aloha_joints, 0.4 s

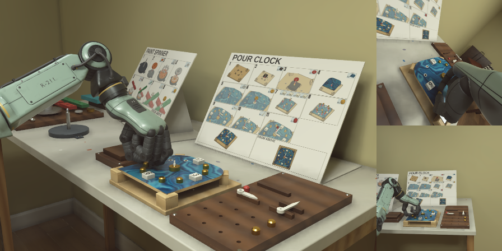R joints -30 10 102 -34 -97 64, 563 152 857, -1 2 -100, 74 -68 -2, 1, tips 20 41 128, 24 68 130, 8 54 76, -13 52 68. Torso joints 677. Camera 396 -686 1164, 29 93 -24, 95 -30 0
[-0.517, 0.176, 1.772, -0.595, -1.697, 1.110, 0.01, 0.020, 0.041, 0.128, 0.024, 0.068, 0.130, 0.008, 0.054, 0.076, -0.013, 0.052, 0.068, 0.677]

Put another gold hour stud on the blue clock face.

[-0.518, 0.175, 1.760, -0.593, -1.694, 1.113, 0.00, 0.023, 0.055, 0.122, 0.027, 0.055, 0.124, 0.008, 0.054, 0.076, -0.013, 0.052, 0.068, 0.676]
